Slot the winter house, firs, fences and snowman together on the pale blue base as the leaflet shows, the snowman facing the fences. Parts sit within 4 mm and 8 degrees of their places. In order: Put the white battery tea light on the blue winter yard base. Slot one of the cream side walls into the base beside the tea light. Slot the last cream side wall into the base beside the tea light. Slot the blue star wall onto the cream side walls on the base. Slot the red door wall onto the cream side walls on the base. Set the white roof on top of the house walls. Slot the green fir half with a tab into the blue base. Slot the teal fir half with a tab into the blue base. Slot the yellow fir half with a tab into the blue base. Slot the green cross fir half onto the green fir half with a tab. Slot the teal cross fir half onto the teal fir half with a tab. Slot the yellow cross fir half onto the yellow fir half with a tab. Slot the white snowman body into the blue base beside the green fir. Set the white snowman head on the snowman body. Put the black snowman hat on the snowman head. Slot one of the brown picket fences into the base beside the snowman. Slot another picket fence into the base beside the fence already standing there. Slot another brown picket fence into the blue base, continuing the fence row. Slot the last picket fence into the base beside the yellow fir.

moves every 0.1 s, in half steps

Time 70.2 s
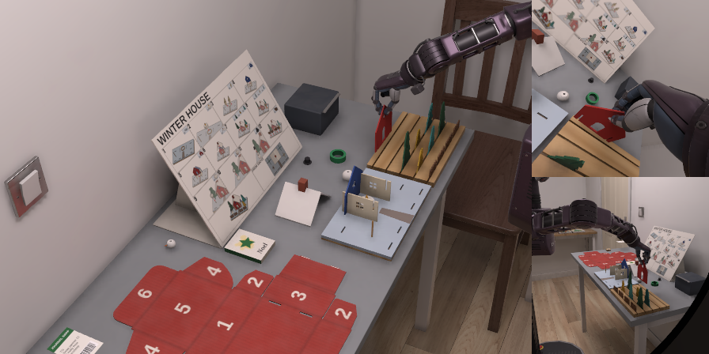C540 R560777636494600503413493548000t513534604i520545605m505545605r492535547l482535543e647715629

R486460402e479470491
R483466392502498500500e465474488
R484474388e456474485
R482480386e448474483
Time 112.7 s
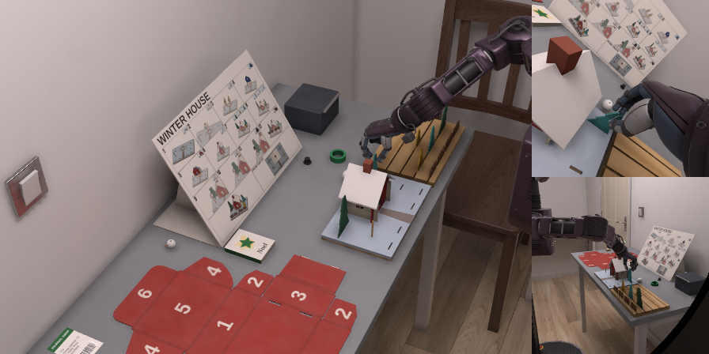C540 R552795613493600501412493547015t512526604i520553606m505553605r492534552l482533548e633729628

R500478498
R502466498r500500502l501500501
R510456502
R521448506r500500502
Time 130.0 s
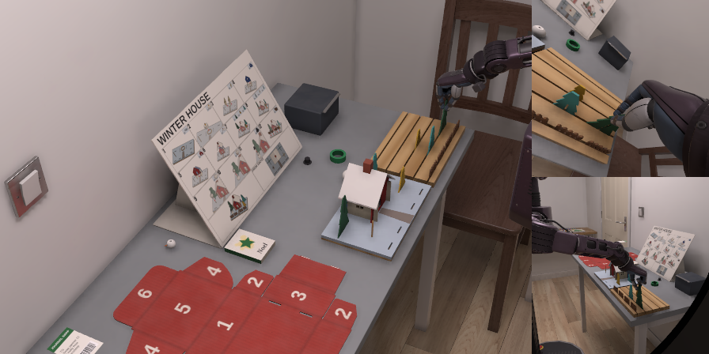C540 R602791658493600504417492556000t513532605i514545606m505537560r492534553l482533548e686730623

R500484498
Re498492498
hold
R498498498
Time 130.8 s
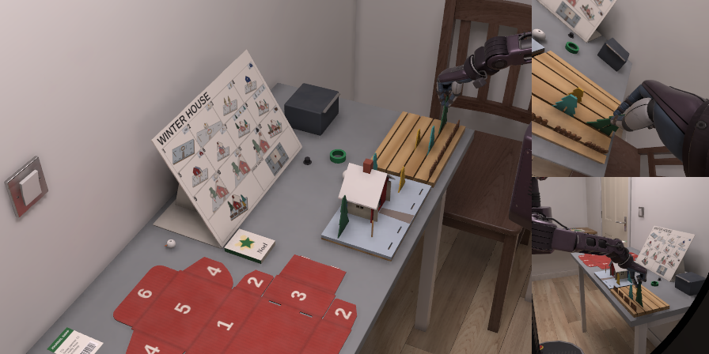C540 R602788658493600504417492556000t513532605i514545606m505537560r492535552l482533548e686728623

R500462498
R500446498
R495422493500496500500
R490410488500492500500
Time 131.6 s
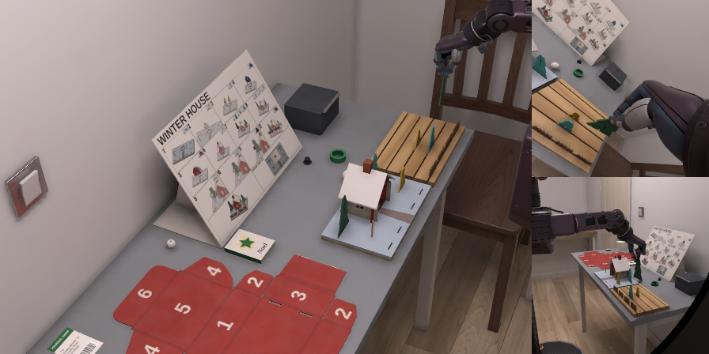C540 R597761651493600503410492542000t513532605i514545606m505537560r492535552l482533548e685721623

R445464430500462500500
R443476428500462500500
R441486425500460498500
R442492424500460498500
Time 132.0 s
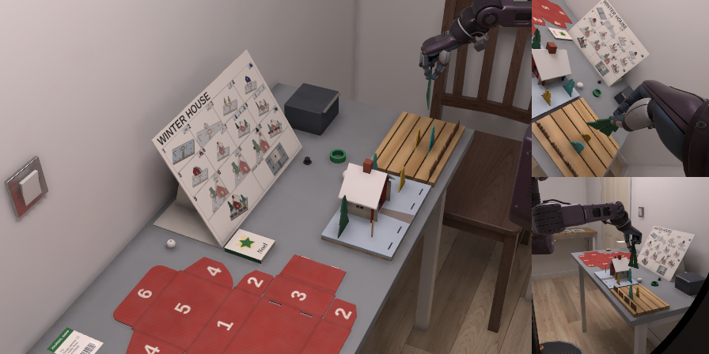C540 R585755637493600502402493516000t513532605i514545606m505537560r492535552l482533548e677717625

R440494421498460500500
R440496421498460500500e441482511
R440498423500460500500
R440496423500462500500
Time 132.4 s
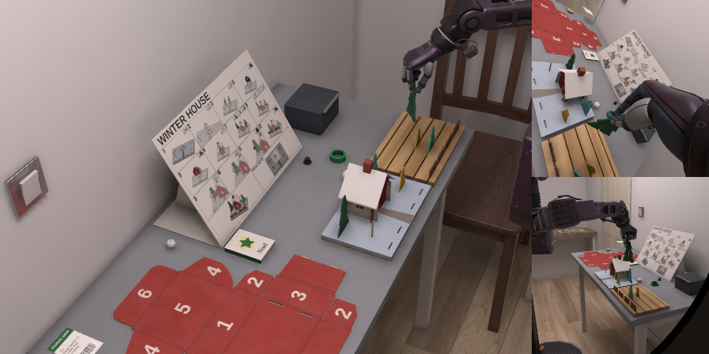C540 R573755621494600500401494488000t513532605i514545606m505537560r492535552l482533548e665713628

R440496423500462500500
R440498423500462500500
R440498423500460502500e423492498
R442496424500460502500e422494493
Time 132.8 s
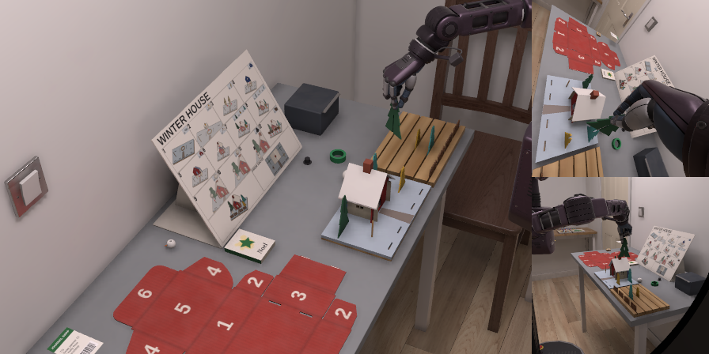C540 R561754606494600498408494461000t513532605i514545606m505537560r492535552l482533548e649712628

R442496424502462500500
R442498422502462500500
R440498421500460500500
R440500421500460500500
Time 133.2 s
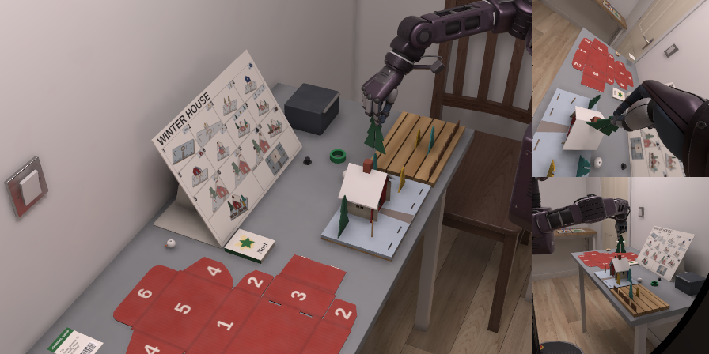C540 R549754590495600497422494437000t513532605i514545606m505537560r492535552l482533548e631713626

R438504419500462500500e406510466
R437510417500466500500
R442520422500474502500
R449530431500482502500
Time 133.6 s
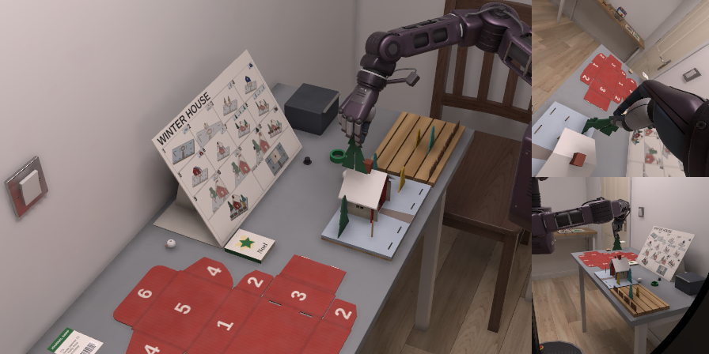C540 R536756575496600496439495421000t513532605i514545606m505537560r492535552l482533548e612716618

R465540452502490502500
R480546472
R494540489e490518496
R499528496500500500500e498510500
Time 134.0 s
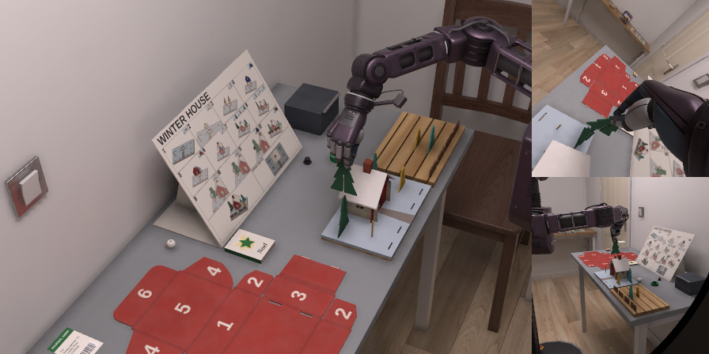C540 R531764568496600496443495418000t513532605i514545606m505537560r492535552l482533548e606721614

hold
R500504498
hold
hold
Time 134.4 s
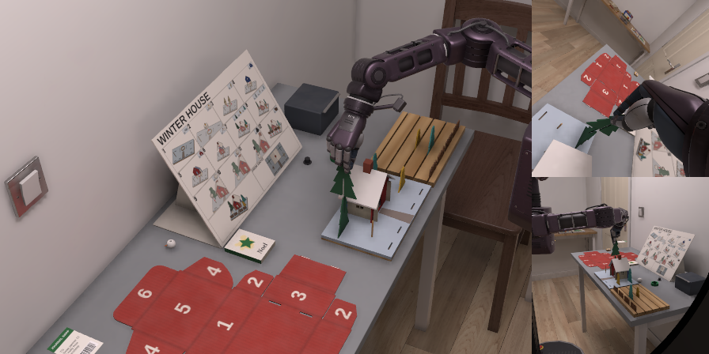C540 R531766568496600496443495418000t513532605i514545606m505537560r492535552l482533548e605721614

hold
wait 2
R503500496
R502502498
R502502498
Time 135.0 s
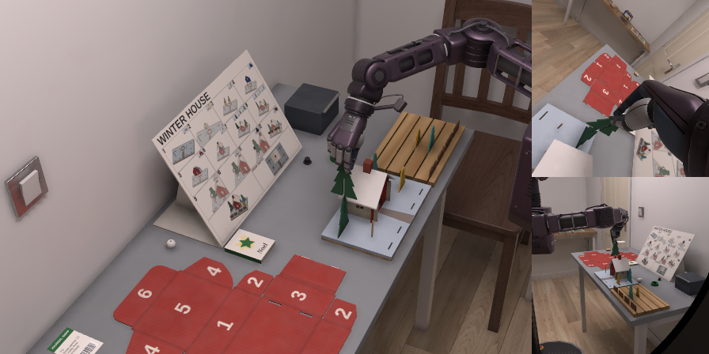C540 R531766568496600496443495418000t513532605i514545606m505537560r492535552l482533548e606722614

R502504498
R500506498
R500508498
R501510496
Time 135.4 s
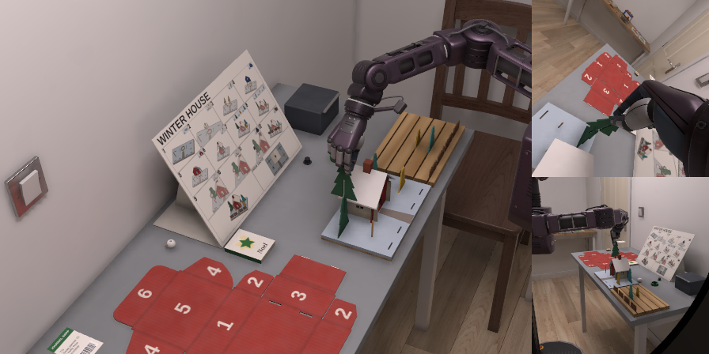C540 R532768568496600496443495418000t513532605i514545606m505537560r492535552l482533548e606722615

R501514496
R500520498
R500524498
R500530498
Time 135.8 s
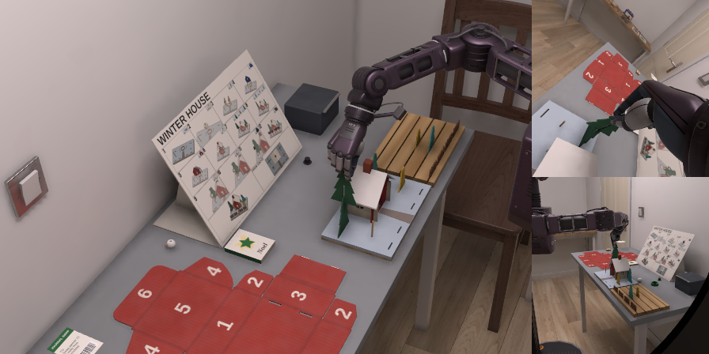C540 R532772568496600496443495418000t513532605i514545606m505537560r492535552l482533548e606725615

R500532498
R501528496
R501522496
R500516498t501503499m500500499l501501499
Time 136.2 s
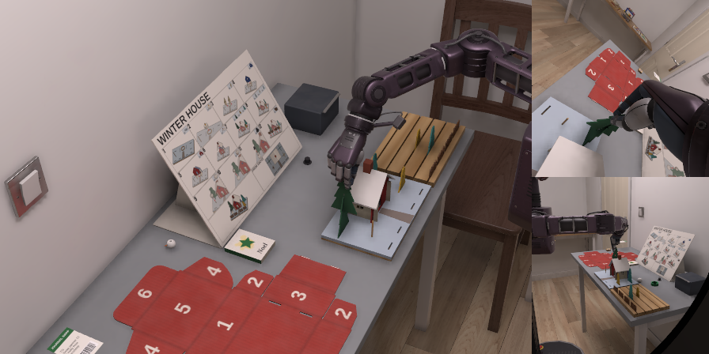C540 R532778568496600496443495418000t513532605i514545606m505537560r492535552l482533548e605728615

R500512498
R500508498e502496500
R501506496
R500504498
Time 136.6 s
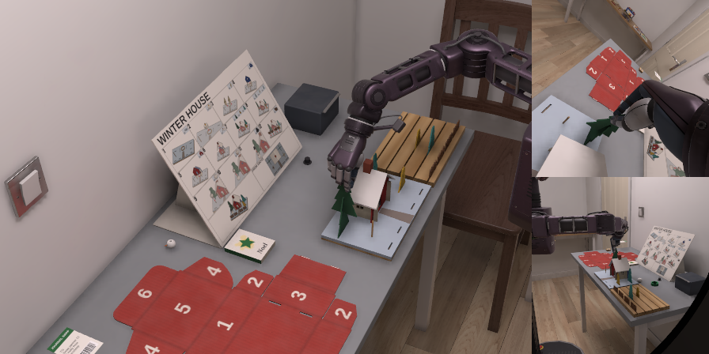C540 R532780568496600496443495418000t513532605i514545606m505537559r492535552l483534547e605728615

R500504498
R500506498
R500506498
hold
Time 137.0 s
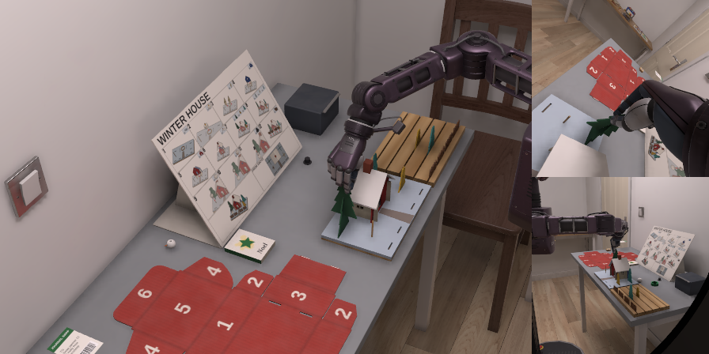C540 R532781568496600496443495418000t513532605i514545606m505537559r492535552l483534547e605729615

hold
hold
hold
hold
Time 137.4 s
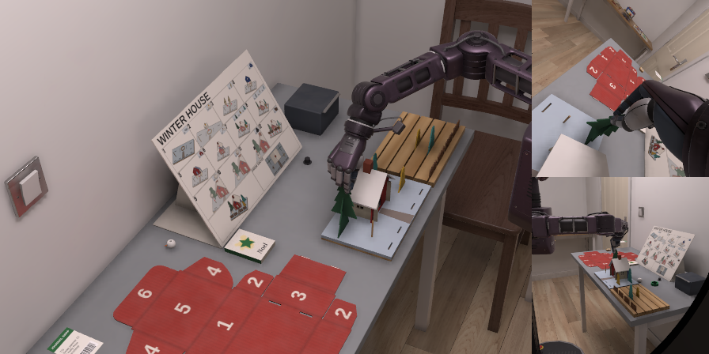C540 R532781568496600496443495418000t513532605i514545606m505537559r492535552l483534547e605729615

hold
hold
hold
hold
